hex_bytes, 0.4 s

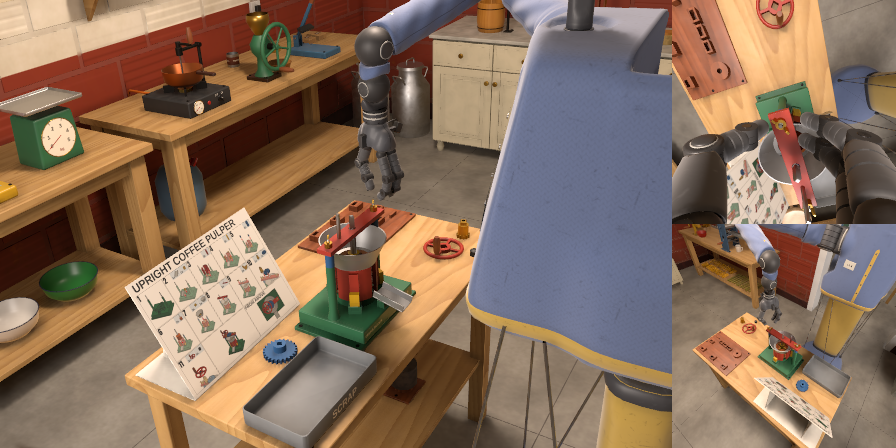R 58 751 1595, 0 100 0, 59 0 -80, 40, tips 0 -32 176, 15 30 178, -15 31 178. Base. Camera 1057, -3 47 88, 100 6 0

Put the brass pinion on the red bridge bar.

BF174F96C800800800BDB800800800800800800800800800800800800
